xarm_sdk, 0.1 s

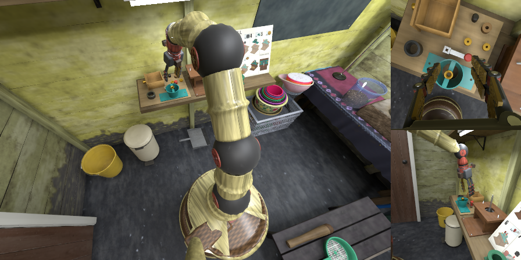R 731 -153 920, 32 3 -95, 11 -99 0, 67. Base. Camera 35 150 1484, 44 -30 -84, -56 -83 0
arm.set_servo_cartesian([731.2, -153.1, 919.6, 179.8, -18.8, 6.1])
arm.set_gripper_position(430)
base.move(0.0, 0.0, 0.0)

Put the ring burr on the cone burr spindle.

arm.set_servo_cartesian([746.3, -104.6, 905.6, 180.0, -15.5, 8.6])
base.move(-0.1, 0.0, 0.0)
